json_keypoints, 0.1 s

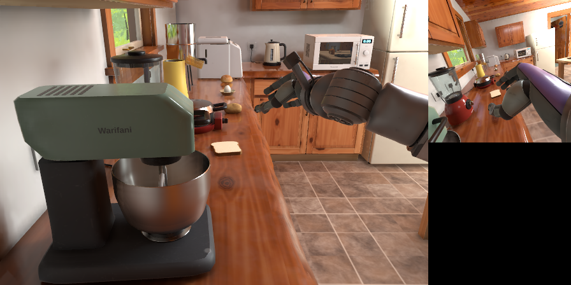R 446 544 311, 55 67 -50, 84 -44 33, 44, tips 15 16 122, 21 76 123, 4 76 123, -12 77 120, -27 79 107. Camera -234 637 477, 93 2 -36, 2 -100 -1
{"arm": {"points": [380.5, 464.4, 371.6, 419.4, 558.6, 300.4, 473.3, 530.3, 321.6], "thumb": [15.0, 16.2, 122.1], "index": [21.2, 75.6, 122.9], "middle": [4.1, 75.6, 122.8], "ring": [-12.4, 76.7, 119.8], "little": [-27.5, 79.3, 106.9]}}

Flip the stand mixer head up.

{"arm": {"points": [391.2, 472.0, 370.3, 430.2, 566.9, 303.8, 470.1, 552.7, 323.5], "thumb": [16.0, 33.2, 118.1], "index": [21.2, 66.7, 121.9], "middle": [4.1, 71.6, 121.8], "ring": [-12.4, 77.3, 119.8], "little": [-28.0, 78.0, 107.0]}}
